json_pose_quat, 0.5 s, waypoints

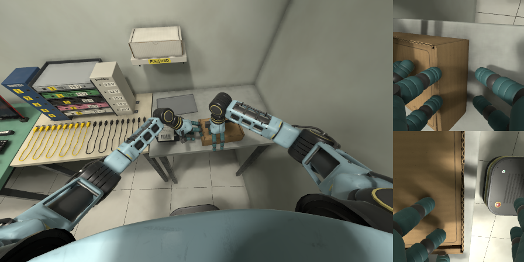R 459 -139 880, -3 -1 -100, -100 -4 3, 85, tips 19 -33 133, 19 68 131, -19 69 130, -19 -22 127. L 496 -51 860, 3 -61 -79, -3 79 -61, 35, tips 18 25 131, 19 -26 131, -19 -26 131, -19 25 131. Base. Head -7 57. Camera 119 -7 1480, 54 -6 -84, -12 -99 0
{"right": {"position": [0.459, -0.139, 0.880], "rotation": [0.013, 0.722, -0.692, -0.005], "gripper": 0.085, "thumb": [0.019, -0.033, 0.133], "index": [0.019, 0.068, 0.131], "middle": [-0.019, 0.069, 0.130], "ring": [-0.019, -0.022, 0.127]}, "left": {"position": [0.496, -0.051, 0.860], "rotation": [0.009, -0.021, 0.946, -0.322], "gripper": 0.035, "thumb": [0.018, 0.025, 0.131], "index": [0.019, -0.026, 0.131], "middle": [-0.019, -0.026, 0.131], "ring": [-0.019, 0.025, 0.131]}, "base": [0.000, 0.000, 0.000], "head": [-0.117, 1.001]}

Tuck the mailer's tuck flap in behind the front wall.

{"right": {"position": [0.464, -0.154, 0.906], "rotation": [0.022, 0.668, -0.743, -0.039], "gripper": 0.079, "thumb": [0.019, -0.027, 0.133], "index": [0.019, 0.068, 0.130], "ring": [-0.019, -0.023, 0.127]}, "left": {"position": [0.495, -0.051, 0.850], "rotation": [0.009, -0.020, 0.951, -0.310], "gripper": 0.029, "thumb": [0.018, 0.017, 0.131], "index": [0.019, -0.028, 0.132], "middle": [-0.019, -0.026, 0.132], "ring": [-0.019, 0.017, 0.131]}}
